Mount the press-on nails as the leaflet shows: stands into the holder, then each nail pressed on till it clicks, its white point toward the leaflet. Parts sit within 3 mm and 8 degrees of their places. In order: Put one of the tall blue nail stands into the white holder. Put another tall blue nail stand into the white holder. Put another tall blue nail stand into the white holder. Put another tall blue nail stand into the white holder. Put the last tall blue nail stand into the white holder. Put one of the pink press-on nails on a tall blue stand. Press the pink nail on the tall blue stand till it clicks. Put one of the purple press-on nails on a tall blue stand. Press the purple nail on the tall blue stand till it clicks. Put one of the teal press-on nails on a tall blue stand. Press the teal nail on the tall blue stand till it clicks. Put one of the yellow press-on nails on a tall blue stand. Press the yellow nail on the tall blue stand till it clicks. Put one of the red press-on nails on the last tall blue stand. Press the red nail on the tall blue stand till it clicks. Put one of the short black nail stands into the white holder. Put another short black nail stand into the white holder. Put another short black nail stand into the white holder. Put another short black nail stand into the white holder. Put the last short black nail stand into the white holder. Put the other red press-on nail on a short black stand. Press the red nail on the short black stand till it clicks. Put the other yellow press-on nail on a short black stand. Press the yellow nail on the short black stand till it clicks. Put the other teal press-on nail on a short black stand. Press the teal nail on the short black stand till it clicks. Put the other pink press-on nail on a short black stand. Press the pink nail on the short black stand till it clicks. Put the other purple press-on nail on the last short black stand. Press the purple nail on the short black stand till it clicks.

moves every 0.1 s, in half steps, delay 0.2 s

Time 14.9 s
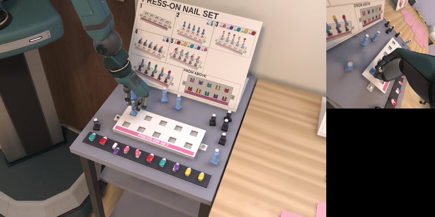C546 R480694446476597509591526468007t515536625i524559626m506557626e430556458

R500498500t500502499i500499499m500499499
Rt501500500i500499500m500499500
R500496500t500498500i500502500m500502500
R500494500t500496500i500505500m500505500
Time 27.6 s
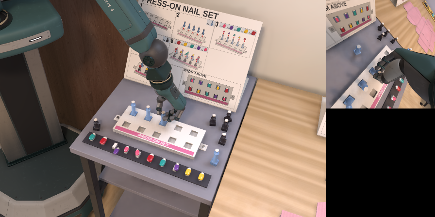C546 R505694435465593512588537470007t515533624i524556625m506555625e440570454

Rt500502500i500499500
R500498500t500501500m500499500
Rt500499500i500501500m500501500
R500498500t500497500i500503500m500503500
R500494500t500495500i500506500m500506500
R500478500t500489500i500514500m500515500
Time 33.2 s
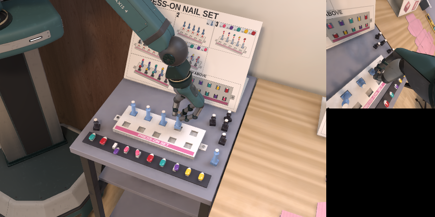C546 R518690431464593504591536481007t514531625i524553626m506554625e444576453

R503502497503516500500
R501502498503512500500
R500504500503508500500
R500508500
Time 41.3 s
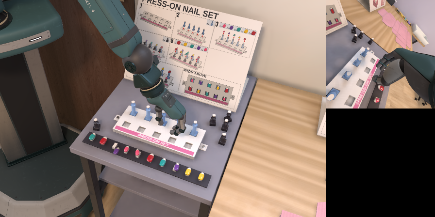C546 R506687416489599508587514453027t515526624i524568625m507568626e434565448

R427540466490508490500
R442538473493508492500
R461530481495506496500
R480520489497502497500
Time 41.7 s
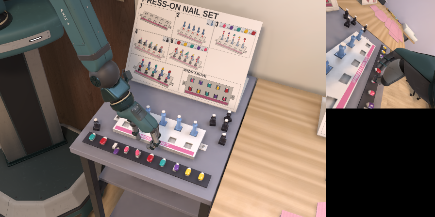C546 R490696409498600501585502447027t515526624i524568625m507568626e430564442

R491510495
hold
hold
hold
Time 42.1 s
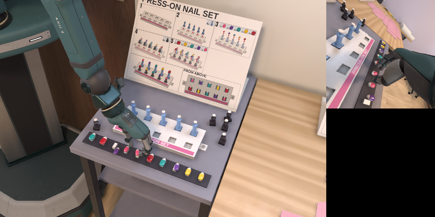C546 R486699407500600499584500446027t515526624i524568625m507568626e430566439

R500514500499498502500t500504500i500495500m500494500
R500526500496494502500
R501522498i500495500m500494500
R500512500t500503501i500495500m500494500
R500506500t500503501i500495500m500494500
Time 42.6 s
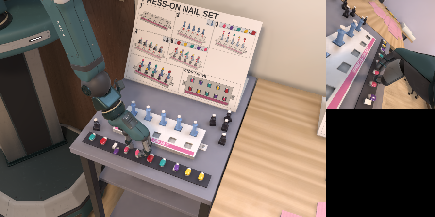C546 R486702407499600498585500447021t515528624i524564625m507564626e432568439

Rt500504500i500495500m500500499
Rt500506500i500494500
Rt500506500i500498500
Rt500505500i500500499
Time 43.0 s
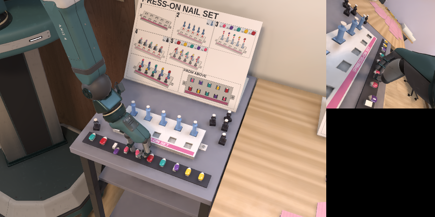C546 R487703407499600497585499448012t515532625i524559626m507560626e432569438

Rt500506499
Rt500503499i499495499m500499500
R499500502t500503499i499494499
R499492502
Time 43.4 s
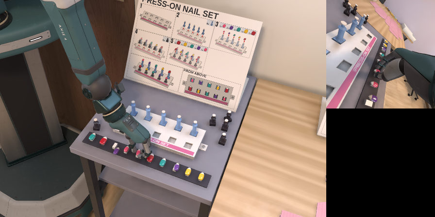C546 R486704407499600498585499448008t516537625i524559626m507562625e432570438

R499486502
R499484502m499498499
R500490500
hold
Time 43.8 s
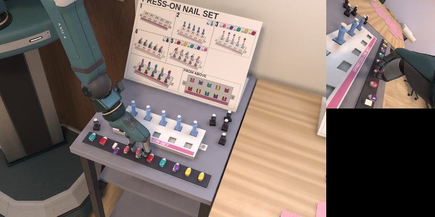C546 R486702407499600498585500448007t515537625i524557626m507561625e432568439

hold
hold
R501504496
R503510493502502501500
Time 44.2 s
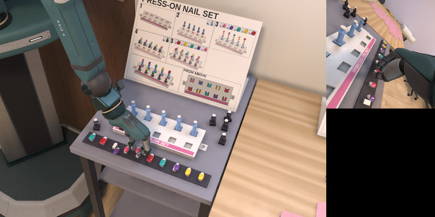C546 R486701407499600498585500448007t515537625i524557626m506561625e431567439

R503514493
R502514494501502498500
hold
R500502500
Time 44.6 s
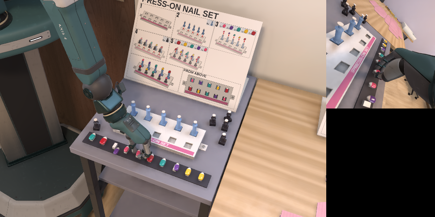C546 R487703406498600499585501447007t515536625i524557626m506561625e432569438

hold
R500502500500500500500
Rt501503499i499498499
Rt500501500i500499500m501500500
Rt500499500i500501500m500501500
Rt500497500i500503500m500504500
Rt500495500i500505500m499506500
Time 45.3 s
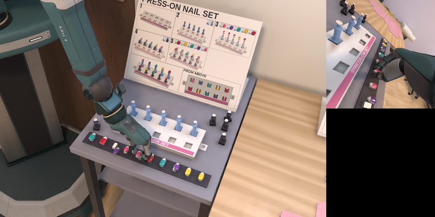C546 R487704405499600499584500446008t515536625i524557626m506561624e432570438

Rt500489499i501512499m500510500
Rt501492500i500509500m500505501
Ri499505500m501501501
hold
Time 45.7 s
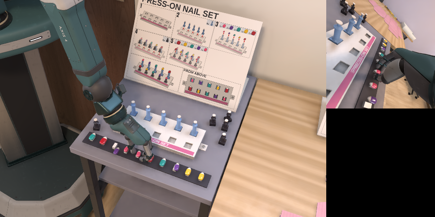C546 R487704405499600499584500446023t514529625i525565625m506569624e432570438

hold
R500496500
R499484502501502498500t500501500
R500472503
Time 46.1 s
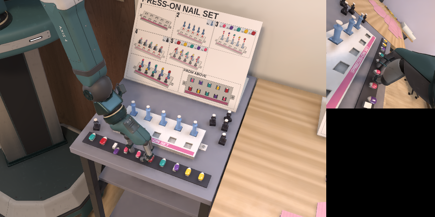C546 R487704405499600499584500446027t515525625i524568626m507568625e432570438

R502476501503502500500
R502488501503502500500
hold
hold
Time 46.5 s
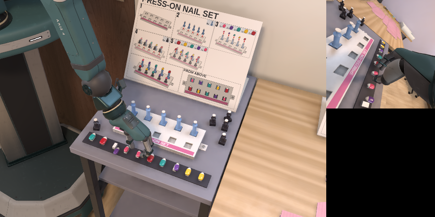C546 R487700406500600500584500445026t515526625i523568626m507568625e431567439

hold
R501514498t500506500i500495500m500495500
R501524498
R501522498t500506500i500494500m500494500
R500514500t500506500i500494500m500494500
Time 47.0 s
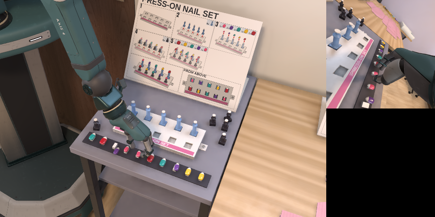C546 R487700406500600500583500445025t515527625i523567626m507567625e431567439

Rt500506500i500494500m500494500
Rt500506500i500494500m500494500
R498500499t500501500i500494500m500499500
Rt499500499i500494499
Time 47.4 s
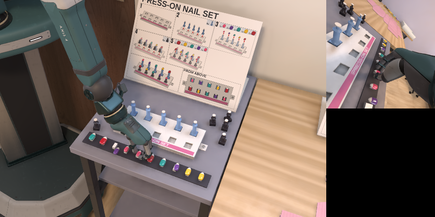C546 R488704406500600500583500445010t516534625i524559626m507559626e433570438

Rt500507498i500498499m499497499
hold
hold
R500500500
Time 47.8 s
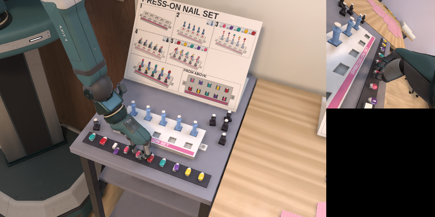C546 R487704406500600500583500445008t515534625i524555626m507558626e432570438

R500492500
R500484500
R500484500
R500490500
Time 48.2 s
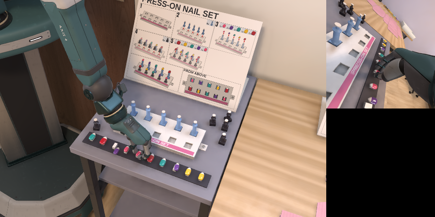C546 R487703406500600500583500445007t515536625i524557626m506558626e432570438

hold
hold
R496490517
R494480539503498497500
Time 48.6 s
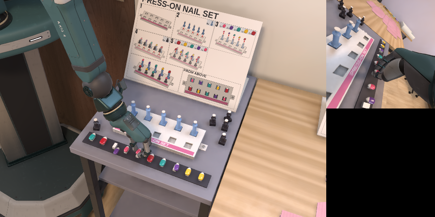C546 R487701406500600500583500445006t515536625i524557626m506558626e431568438

R490470564503496497500
R487464582505494497500
R486462594507494498500
R484462595507492498500
